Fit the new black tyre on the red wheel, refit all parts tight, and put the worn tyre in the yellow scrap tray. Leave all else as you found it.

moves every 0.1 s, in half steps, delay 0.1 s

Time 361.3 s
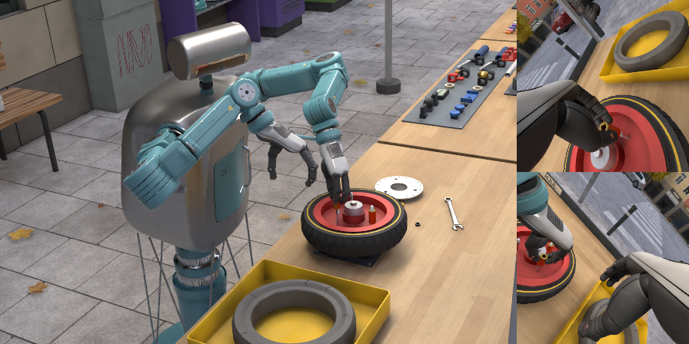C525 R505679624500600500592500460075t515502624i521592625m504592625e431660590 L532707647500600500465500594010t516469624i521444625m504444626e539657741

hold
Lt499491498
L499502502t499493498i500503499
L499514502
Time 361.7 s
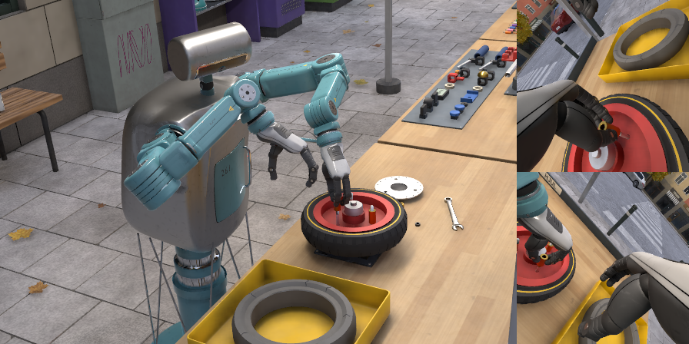C525 R505679623500600500592500460075t515502624i521592625m504592625e431660590 L533708647500600500465500594010t516468624i521444625m504443626e539657741

L500528500
L500536500e503514499
L500534500t499492498i499503499e502510501
L499530502t499493498
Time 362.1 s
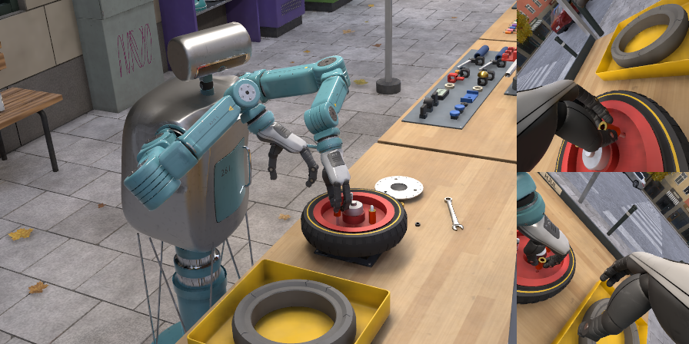C525 R505679623500600500592500460075t515502624i521592625m504592625e431659590 L533714647500600500465500594010t516469624i522444625m504443626e540660741

L499524502t499492498
L502514501t499491498
Lt499490497i500505498
Lt499491498i500504499
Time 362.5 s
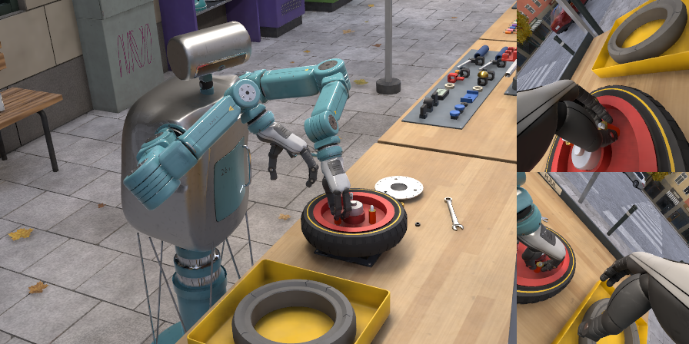C525 R505679623500600500592500460075t515502624i521592625m504592625e431659590 L532718647500600500465500594010t516468624i521443625m504443626e540662740

Lt499493498i500503499
Lt499494498m500504498
Lt500498499i500501499m500501499
Lt500501500i500499500m500499500
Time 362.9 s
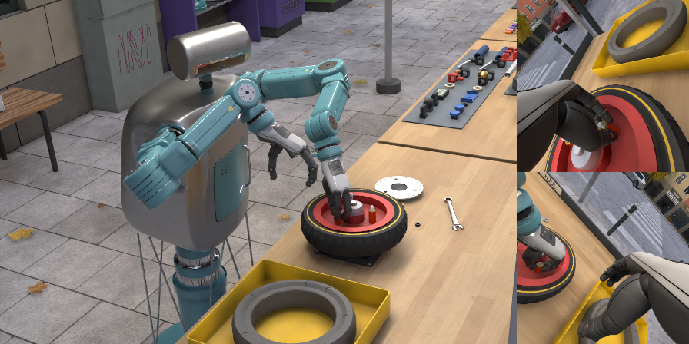C525 R505679623500600500592500460075t515502624i521592625m504592625e431659590 L533718647500600500465500594011t516469624i521443625m504443626e540662740

Lt500501500i500499500m500499500
Lt500502500i500498500m500498500
Lt500502500i500498500m500498500
Lt500505500i500493500m500493500
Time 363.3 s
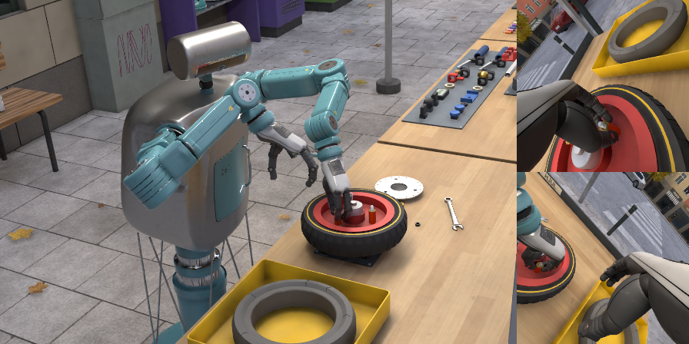C525 R505679623500600500592500460075t515502624i521592625m504592625e431659590 L533718647500600500465500594015t516471624i522441625m504441626e540662741

Lt500507500i500490500m500489499
Lt499504500m500491499
hold
Lm500499500
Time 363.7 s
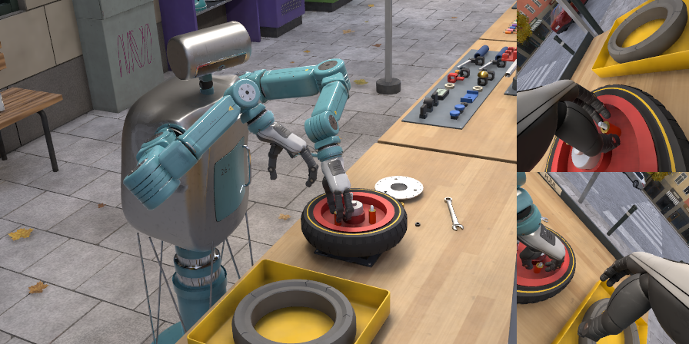C525 R505679623500600500592500460075t515502624i521592625m504592625e431659590 L533718647500600500465500594031t515476624i522431625m504430625e540662741

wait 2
L498486499t500502500i500498500m500498500
L498472499
L500456500
L501450503
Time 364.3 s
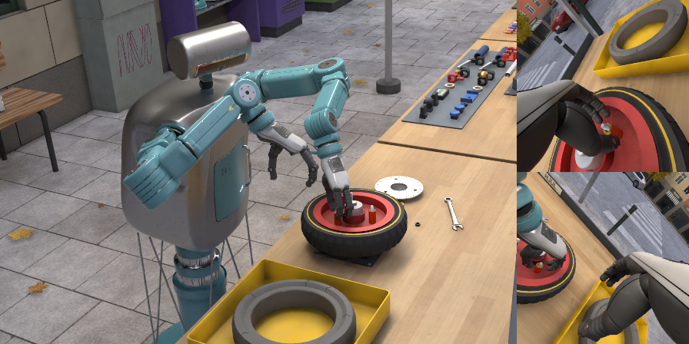C525 R505679623500600500592500460075t515502624i521592625m504592625e431659590 L532714647500600500465500594034t515478624i522429625m504429625e540659741

L512458511500498500500
L527470522500494500500
L550484541500486500500e514486544
L569494561500480500500e520490559
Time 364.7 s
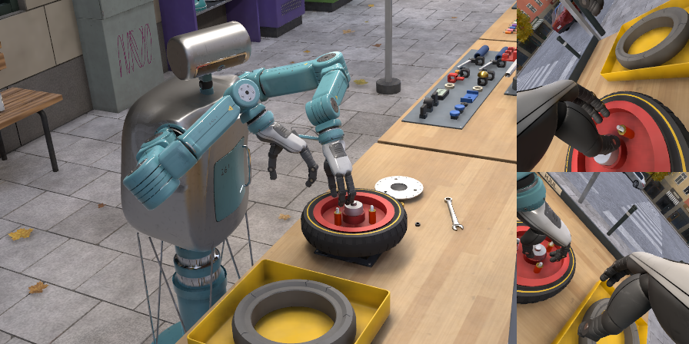C525 R505679623500600500592500460075t515502624i521592625m504592625e431659590 L536706650500600500462500592034t515478624i522429625m504428625e541656746

L585500574500476500500e523496574
L591500580500476500500e521502573
L594500582500474500500e516500575
L594500582500474500500
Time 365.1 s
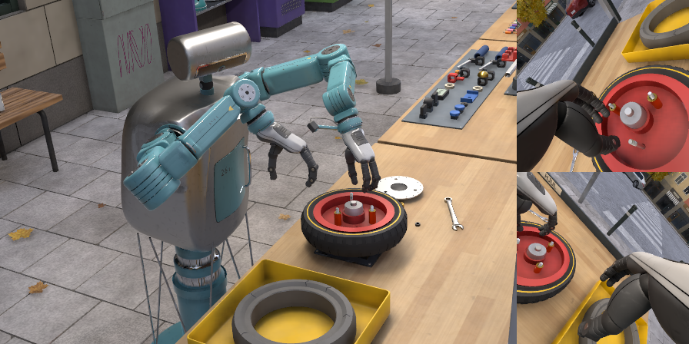C525 R505679623500600500592500460075t515502624i521592625m504592625e431660590 L555706666500600500446500584034t515478624i522429625m504428625e546656762

L592502581500474500500
L592510578502474501500
L576532565502480501500
L555556549501484498500e506524531
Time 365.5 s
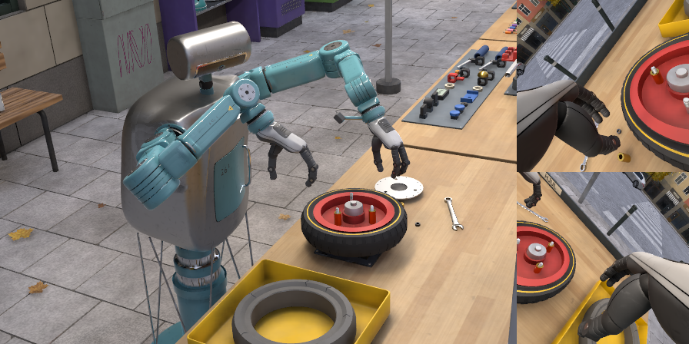C525 R505679623500600500592500460075t515502624i521592625m504592625e431659590 L574707682500600500431500573034t515478624i522429625m504428625e547659774

L531580526e507530513
L513588509
L504572502500498500500
L500546500
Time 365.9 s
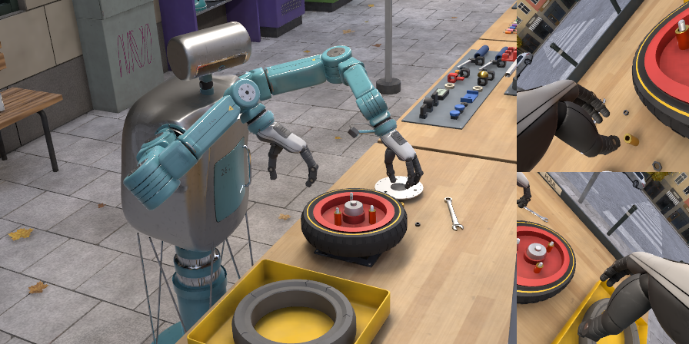C525 R505679623500600500592500460075t515502624i521592625m504592625e431659590 L580724687500600500428500569034t515478624i522429625m504428625e549666776

L498520499500500500500
hold
L500500500
hold
L500502500
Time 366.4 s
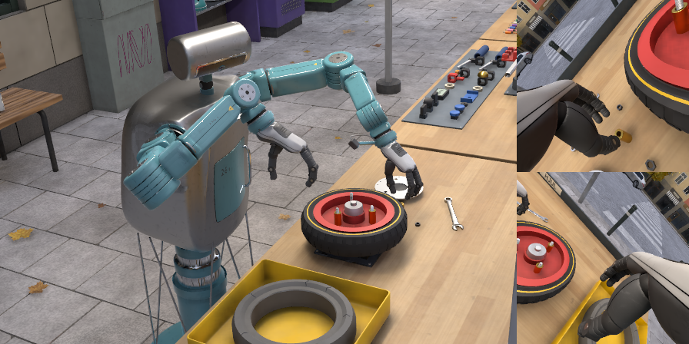C525 R505679623500600500592500460075t515502624i521592625m504592625e431659590 L580728687500600500427500569034t515478624i522429625m504428625e549668775

L499512502
L499526502
L499536502
L498536499
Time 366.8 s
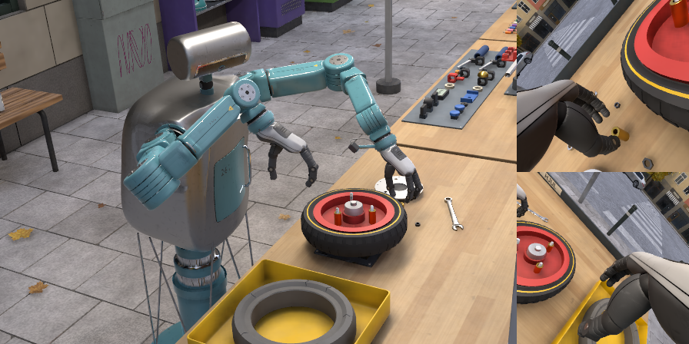C525 R505679623500600500592500460075t515502624i521592625m504592625e431659590 L580733688500600500427500569034t515478624i522429625m504428625e549670775

L498532499
L499526502
L500516500
L500506500e499496497
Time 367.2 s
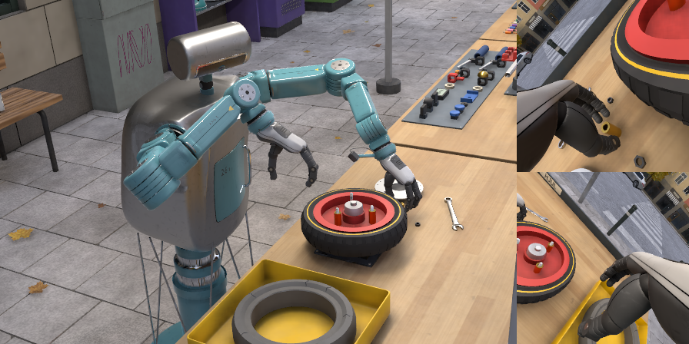C525 R505679623500600500592500460075t515502624i521592625m504592625e431659590 L580738688500600500427500569034t515478624i522429625m504428625e550673775

hold
hold
Lt500497500i499503500m501503500
Lt500495500i499505500m501505500
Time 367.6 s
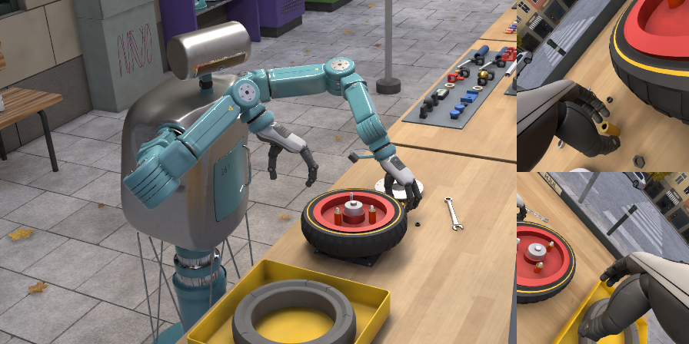C525 R505679623500600500592500460075t515502624i521592625m504592625e431659590 L580738688500600500427500569033t515477624i521429625m504429625e549672775

Lt500495500i500505500m500505500
Lt500496500i500505500m500505500
Lt500496500i500505500m500505500
Lt500496500i500505500m500505500
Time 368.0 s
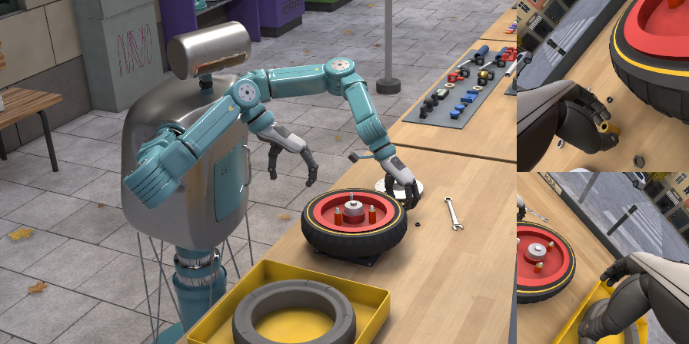C525 R505679623500600500592500460075t515502624i521592625m504592625e431659590 L580738688500600500427500569021t515472624i521436625m504436625e549672775

Lt500496500i500505500m500505500
Lt500496500i500505500m500505500
Lt500496500i500505500m500505500
Lt500501500i500506500m500501500
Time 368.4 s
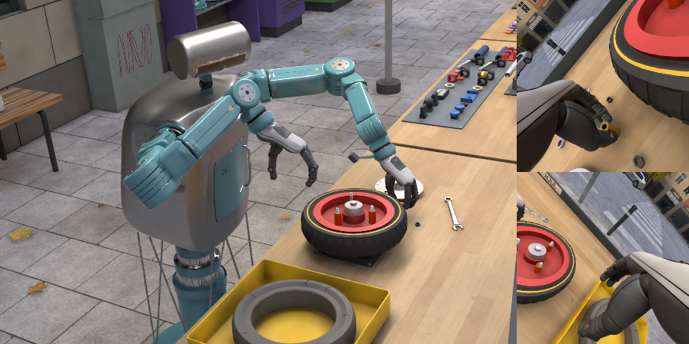C525 R505679623500600500592500460075t515502624i521592625m504592625e431659590 L580738688500600500427500569012t515469625i521441626m504441626e549672775

Lt500497499i500502499m500501499
Lt501492498i500503498m500502499
Lt501489497i500503498m500502499
Lt500492498
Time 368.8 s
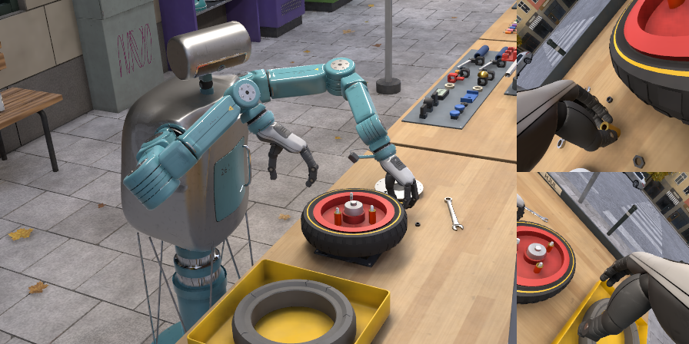C525 R505679623500600500592500460075t515502624i521592625m504592625e431659590 L580738688500600500427500569011t516467624i521442625m504441625e549672775

Li499504499m500503499
hold
hold
L500486500
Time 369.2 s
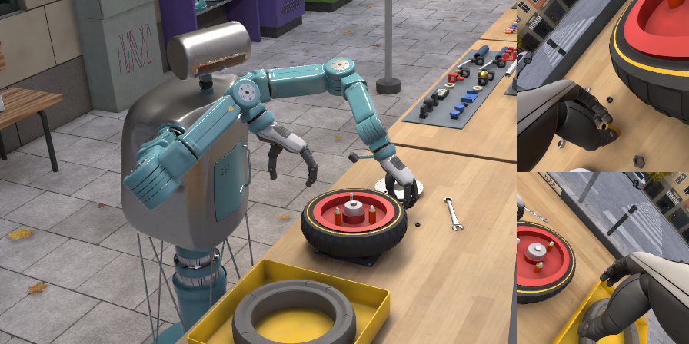C525 R505679623500600500592500460075t515502624i521592625m504592625e431659590 L580738688500600500427500569011t515467624i521442625m504441626e549672775

L500470500
L500454500
L500442500
L500418500t500492498i500505498m500504498
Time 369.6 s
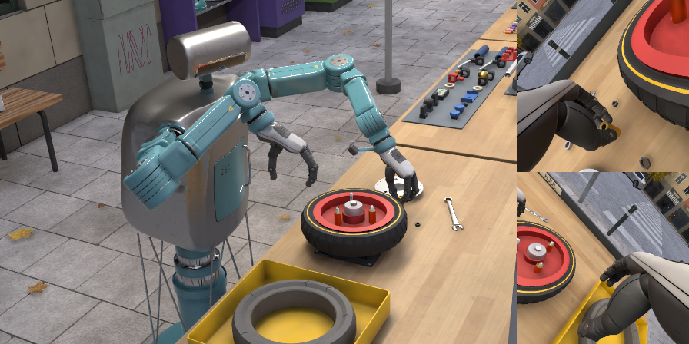C525 R505679623500600500592500460075t515502624i521592625m504592625e431659590 L580730688500600500427500569011t515467624i521442625m504441626e549668776

L500396500t501491498i500506498e492446502
L498386499t501490497m501505498e489444503
L494392494e488446498
L475418484
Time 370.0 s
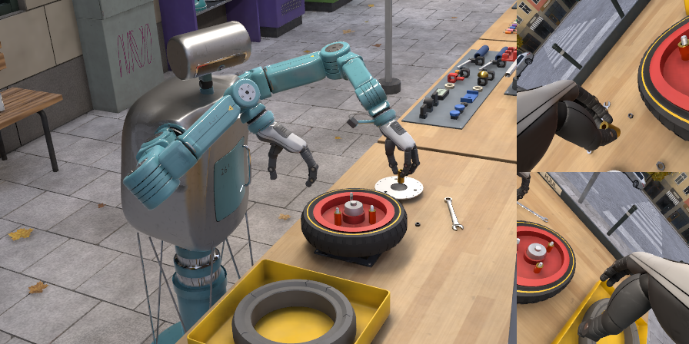C525 R505679623500600500592500460075t515502624i521592625m504592625e431659590 L579707687500600500427500569010t516467624i521443625m504441625e547657776

L451448468
L424476451
L406492439500498500500
L397500434e485474432
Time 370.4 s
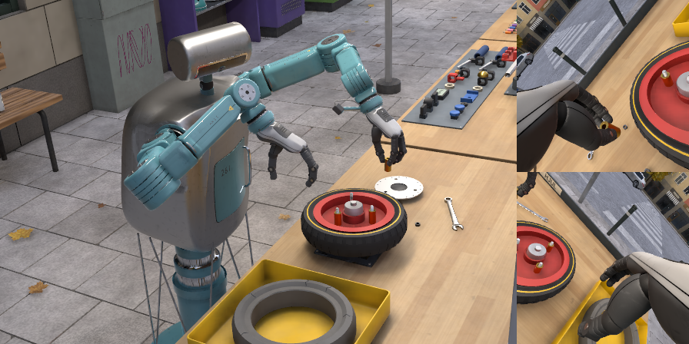C525 R505679623500600500592500460075t515502624i521592625m504592625e431660590 L564700678500600500427500568010t516467624i521443625m504441626e545652769

L399502435500498500500
L412502444
L432502458
L461510476
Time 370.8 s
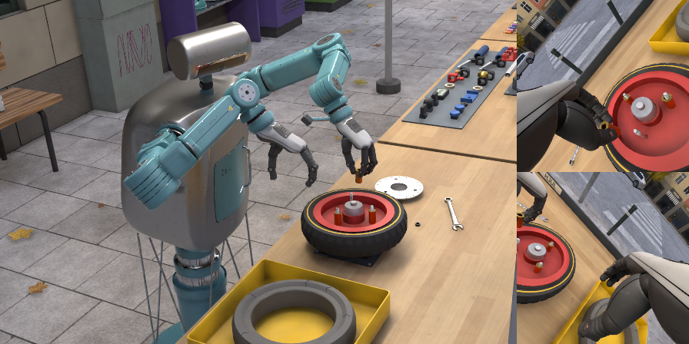C525 R505679623500600500592500460075t515502624i521592625m504592625e431660590 L546700666500600500426500568010t516467624i521443625m504441626e541648755

L482518490
L496514498
hold
hold
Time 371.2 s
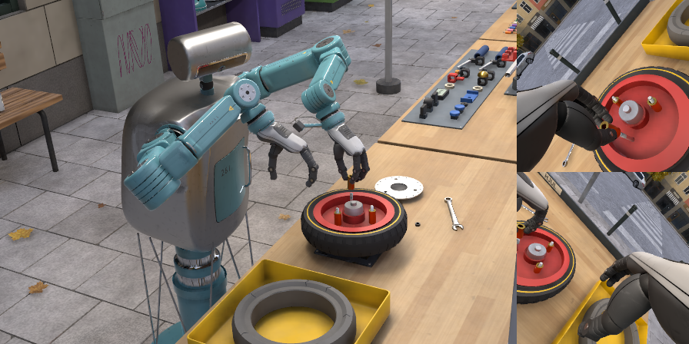C525 R505679623500600500592500460075t515502624i521592625m504592625e431660590 L543703665500600500426500568010t516467624i521443625m504441626e541649754

L500500500500498500500
hold
L500506500
L500514500
L500520500
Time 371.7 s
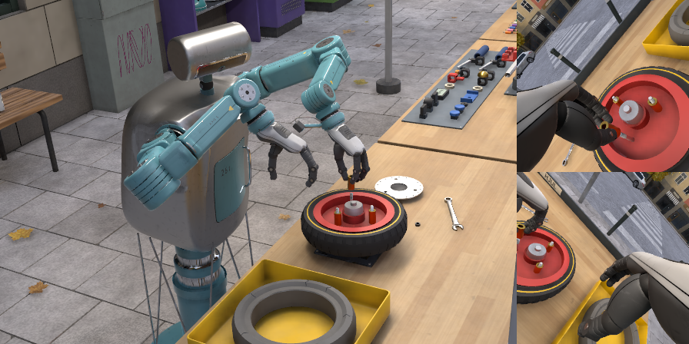C525 R505679623500600500592500460075t515502624i521592625m504592625e431660590 L543704665500600500426500567010t516467624i521443625m504441626e541649753

L500520500
L500516500e500500500
L500514500
L500508500
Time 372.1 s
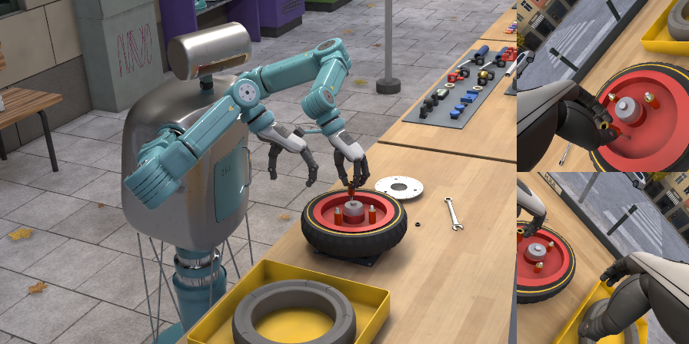C525 R505679623500600500592500460075t515502624i521592625m504592625e431659590 L544707665500600500426500567010t516467624i521443625m504441626e542650753

hold
hold
hold
L500514500
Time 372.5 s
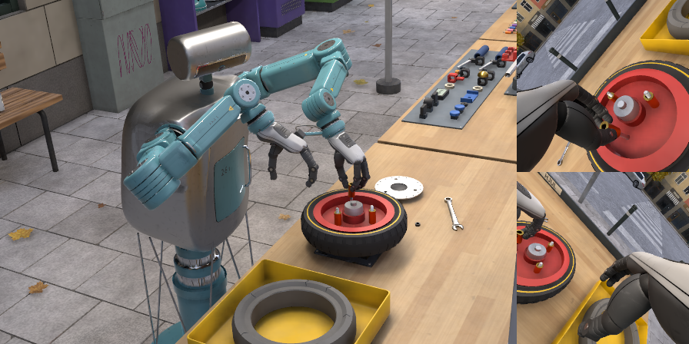C525 R505679623500600500592500460075t515502624i521592625m504592625e431659590 L544708665500600500426500567010t516467624i521443625m504441626e542650753

L500530500
L500538500
L500534500
L500530500
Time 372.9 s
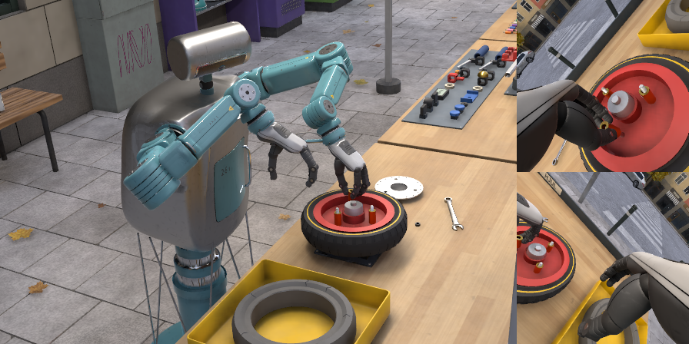C525 R505679623500600500592500460075t515502624i521592625m504592625e431659590 L544715665500600500426500567010t516467624i521443625m504441625e543654752

L500524500
L500512500
L500504500
hold
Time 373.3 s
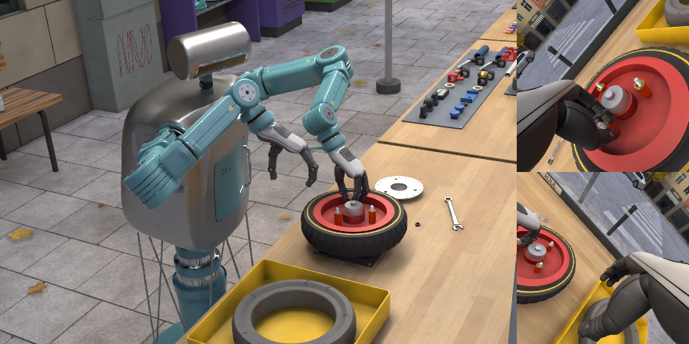C525 R505679623500600500592500460075t515502624i521592625m504592625e431659590 L544718665500600500426500567010t516467624i521443625m504441625e543656752

hold
Lt500495499i500503499m500503499
Lt500499500i500499500m500501500
Lt500501500m500499500
Lt500501500i500498500m500498500
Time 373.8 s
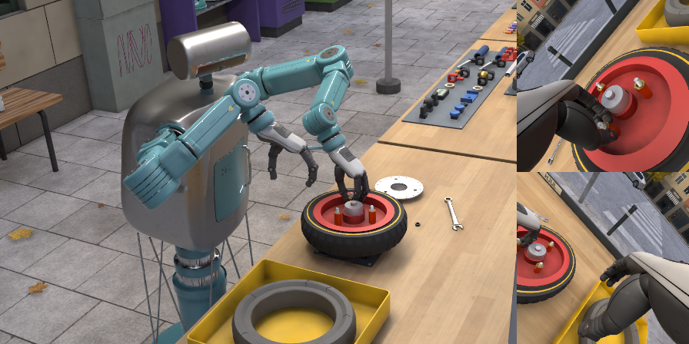C525 R505679623500600500592500460075t515502624i521592625m504592625e431659590 L544718665500600500426500567012t516468625i521442625m504441626e543656752

Lt500502500i500497500m500497500
Lt500503500i500496500m500497500
Lt500508500i500488500m500491500
Lt500506500i500486500
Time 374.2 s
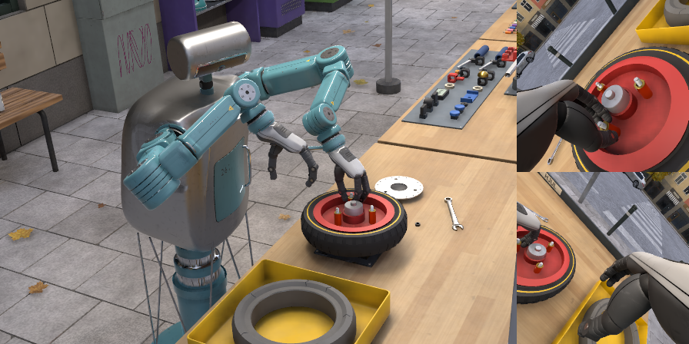C525 R505679624500600500592500460075t515502624i521592625m504592625e431659590 L544718665500600500426500567020t516472625i521439625m504436626e543656752

Li500486501m500495500
Li500490501
Li501493501
hold
hold
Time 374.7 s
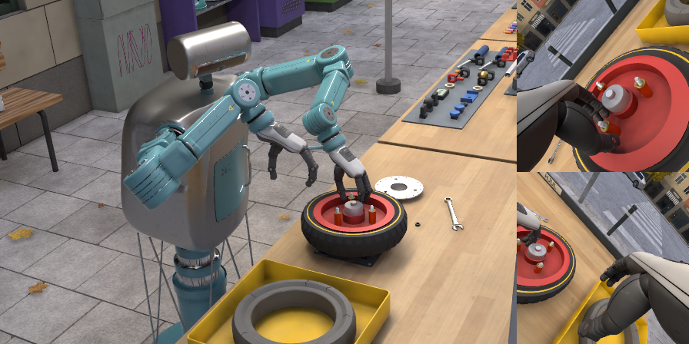C525 R505679624500600500592500460075t515502624i521592625m504592625e431659590 L544718666500600500426500567031t516476625i520429625m504431626e543656752

hold
L499490497
L499476497i502496501
L499462497i502498501
L498456499i501502500e494472503
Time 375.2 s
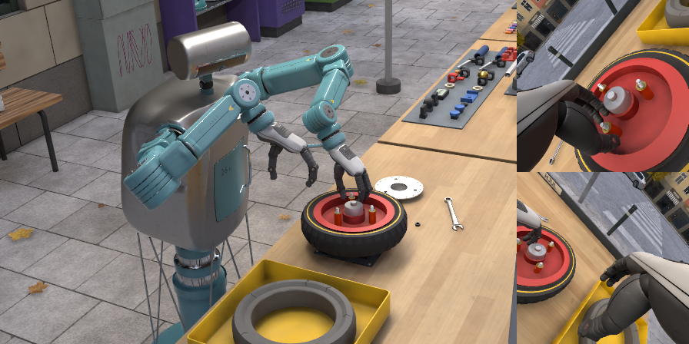C525 R505679623500600500592500460075t515502624i521592625m504592625e431659590 L544715665500600500426500567033t516476625i522425626m504431626e543654753

L500458500t500499500i500504500
L500468500i499505500
L500484500
hold
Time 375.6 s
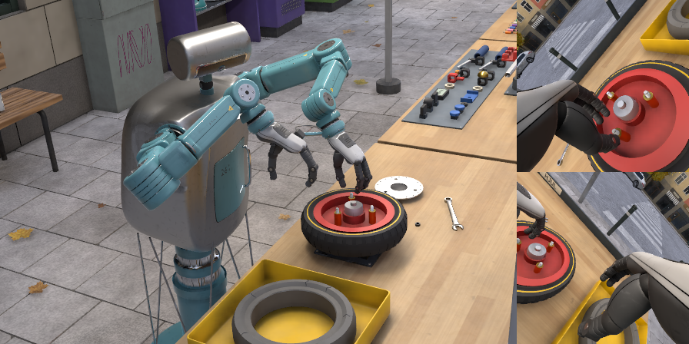C525 R505679623500600500592500460075t515502624i521592625m504592625e431659590 L543707665500600500426500567030t516476625i522429626m504431626e542650753

L500500500
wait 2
Lt499504501i499495501m500504497
Lt499515502i498483502m500517486
Lt500527501i496472500m501525467
Lt500531498i495471497m502518462
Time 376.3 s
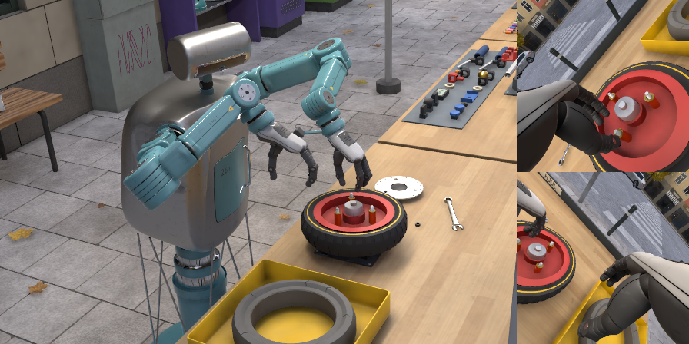C525 R505679623500600500592500460075t515502624i521592625m504592625e431659590 L544707665500600500426500567038t515484626i520419628m504443616e542650753

Lt500523496m502508466
Lt500512497i498491497m501502484
Lm500502493
Lm500500496
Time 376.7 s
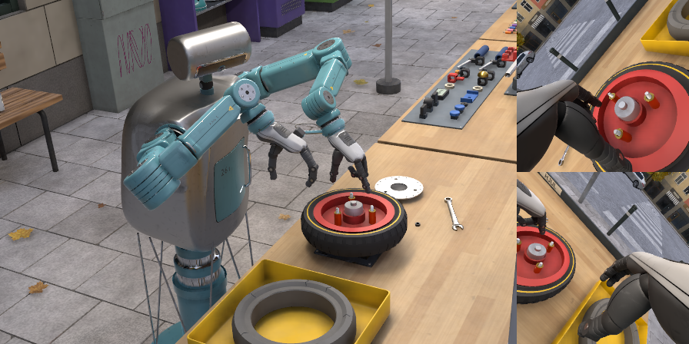C525 R505679623500600500592500460075t515502624i521592625m504592625e431659590 L544707665500600500426500567070t515512623i516396624m506457578e542650753

hold
Ri500501500
Rt500497500i499504500m500488497
Rt500492500i497509500m500465484
